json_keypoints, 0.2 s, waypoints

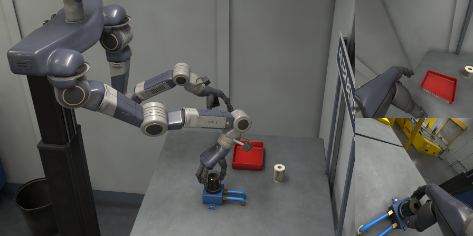R 489 -61 939, 0 0 -100, -81 -58 0, 50, tips 15 15 124, 24 80 126, 6 80 125, -10 40 63, -21 39 57. L 471 234 1036, 28 -22 -93, -62 -78 0, 96, tips 15 12 123, 24 -105 124, 6 -106 125, -10 -40 66, -22 -39 60. Base. Camera 700 -1375 2014, -21 83 -52, 98 21 -5
{"right": {"points": [489.2, -60.3, 1058.9, 517.4, -40.3, 938.8, 460.6, -81.0, 939.1], "thumb": [15.2, 15.4, 124.3], "index": [23.6, 80.2, 125.5], "middle": [5.9, 80.4, 125.1], "ring": [-9.8, 39.8, 63.2], "little": [-21.3, 39.2, 57.2]}, "left": {"points": [438.0, 260.4, 1148.3, 435.3, 188.3, 1036.2, 507.6, 279.0, 1036.1], "thumb": [15.1, 12.3, 123.0], "index": [23.9, -105.4, 124.4], "middle": [6.0, -106.2, 125.3], "ring": [-10.0, -39.8, 66.1], "little": [-21.7, -39.0, 59.7]}, "base": [0.0, 0.0, 0.000]}

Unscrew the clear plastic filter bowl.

{"right": {"points": [488.9, -60.5, 1059.1, 507.9, -41.7, 939.0, 469.1, -80.5, 939.3], "thumb": [19.2, 57.0, 110.4], "index": [21.6, 56.8, 120.5], "middle": [5.9, 57.3, 118.2], "ring": [-9.8, 39.8, 60.2], "little": [-20.7, 39.6, 55.5]}, "left": {"points": [437.8, 260.1, 1148.5, 435.1, 188.1, 1036.4, 507.4, 278.7, 1036.4], "thumb": [15.0, 12.0, 123.1], "index": [23.1, -105.6, 124.2], "ring": [-10.0, -39.9, 66.1], "little": [-21.5, -39.0, 59.5]}, "base": [0.0, -0.1, 0.000]}
